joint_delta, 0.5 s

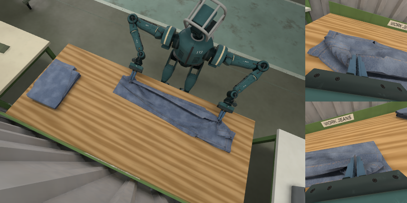R joints 63 99 -86 139 1 -40 89, 437 -359 60, 92 0 -40, 1 -100 1, 6. L joints 58 101 -77 127 14 -24 79, 467 407 65, 91 -6 -42, -6 -100 1, 4. Torso joints 249. Base. Camera 993 -26 1112, -38 -8 -92, -39 92 8

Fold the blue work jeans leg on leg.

R492487510491545496468515 L475495521494557496450514
